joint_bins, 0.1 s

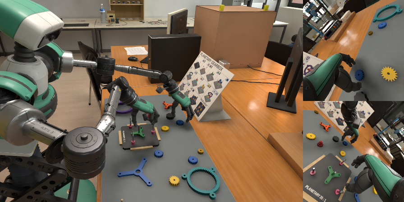R joints 94 41 -83 121 48 -83 72, 507 -44 852, 0 -1 -100, 99 15 0, 60, tips 15 9 124, 24 84 125, 6 84 126, -10 40 64, -21 39 57. L joints 88 22 -75 56 79 -52 -10, 714 73 782, 0 0 -100, -77 64 -1, 60, tips 15 -9 124, 24 -85 125, 6 -85 126, -10 -41 66, -22 -39 60. Torso joints 157. Base. Camera 401 -784 1377, 16 86 -49, 98 -17 2

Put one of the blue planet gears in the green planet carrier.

129 140 129 124 137 144 107 159 128 128 128 128 128 128 128 128 128 128 128 129 128 128 128 128 128 128 129 128 128 128 161 128 128 128 128 128 128 128 128 128 128 128 128 128 128 128 127 128 128 128
